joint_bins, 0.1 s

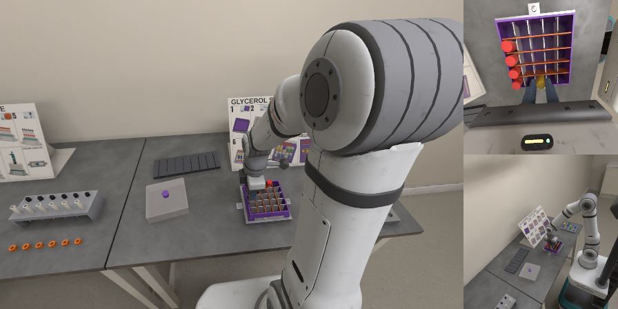R joints -4 7 135 0 38 95, 404 21 872, -1 0 -100, -100 1 1, 18. Torso joints 402. Base. Camera 6 140 1439, 73 -9 -68, -12 -99 0

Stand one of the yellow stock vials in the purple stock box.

128 129 128 128 127 128 30 128 128 128 128
